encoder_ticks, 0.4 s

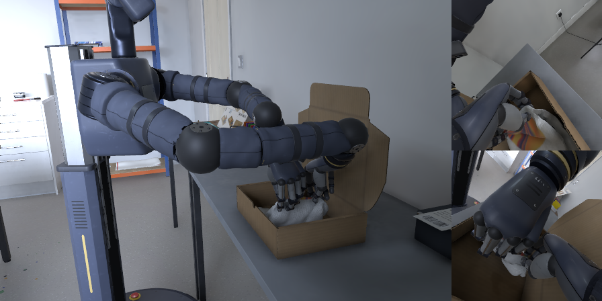R joints 71 39 -69 63 114 -85 -92, 583 -211 84, 6 9 -99, -34 94 7, 0, tips 20 51 120, 20 64 127, 4 48 122, -13 50 122, -27 52 109. L joints 83 -12 -93 67 74 -58 12, 489 -238 85, 4 16 -99, -35 93 13, 1, tips 10 -43 122, 23 -56 125, 4 -60 126, -13 -53 121, -27 -53 109. Torso joints 636. Base. Camera 419 -1044 433, -7 96 -25, 100 7 -4
2853,2492,1259,2769,3345,1077,1006,0,20,51,120,20,64,127,4,48,122,-13,50,122,-27,52,109,2994,1908,986,2813,2885,1389,2187,1,10,-43,122,23,-56,125,4,-60,126,-13,-53,121,-27,-53,109,636,0,0,2048

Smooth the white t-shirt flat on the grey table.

2847,2486,1249,2748,3320,1082,987,1,22,79,101,20,32,113,4,44,119,-13,50,122,-27,52,109,2957,1897,992,2788,2853,1416,2171,0,21,-81,99,19,-32,113,5,-44,119,-12,-48,119,-28,-54,109,637,0,0,2048
